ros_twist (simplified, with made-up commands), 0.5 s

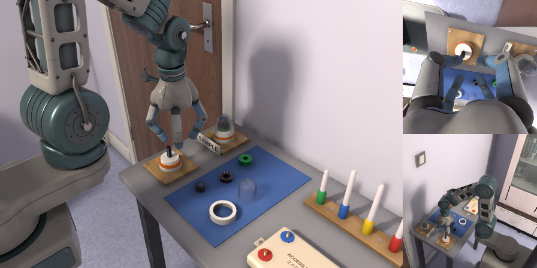R 486 40 103, 0 0 -100, 81 -59 0, 50, tips 0 -34 157, 34 0 158, 0 35 158, -34 0 158. Camera 75 -551 591, 52 64 -56, 75 -66 -4

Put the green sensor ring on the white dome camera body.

twist: {linear: {x: 0.170, y: -0.137, z: -0.022}, angular: {x: 0.00, y: 0.01, z: -0.43}}
gripper: {position: 0.049}
thumb: {thumb_x: 0.000, thumb_y: 0.000, thumb_z: 0.000}
index: {index_x: 0.000, index_y: 0.000, index_z: 0.000}
middle: {middle_x: 0.000, middle_y: -0.002, middle_z: 0.000}
ring: {ring_x: 0.000, ring_y: 0.000, ring_z: 0.000}
